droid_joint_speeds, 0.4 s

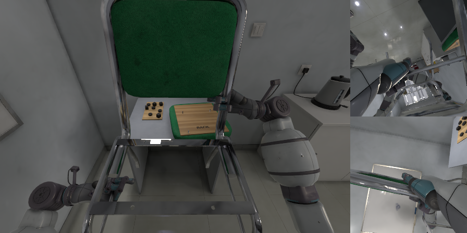R joints 56 23 -3 101 126 -88 61, 606 -131 1175, -70 62 35, 58 78 -23, 0, tips 85 118 98, 32 64 97, 7 52 72. L joints 19 23 11 116 116 -85 119, 514 170 947, 16 -76 63, 11 65 76, 0, tips 71 -123 96, 32 -58 71, 7 -56 68. Torso joints 430. Base. Head 0 35. Camera 229 0 1399, 81 0 -58, 0 -100 0

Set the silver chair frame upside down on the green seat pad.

[0.31, 0.06, -0.01, 0.13, 0.05, 0.14, 0.38, 1.00, 0.000, 0.000, 0.000, 0.000, 0.000, 0.000, 0.000, 0.000, 0.000, 0.16, 0.12, 0.10, 0.30, 0.13, 0.12, 0.44, 1.00, 0.000, 0.000, 0.000, 0.000, 0.000, 0.000, 0.000, 0.000, 0.000, 0.000, 0.000, 0.000, 0.000, 0.00, 0.00]
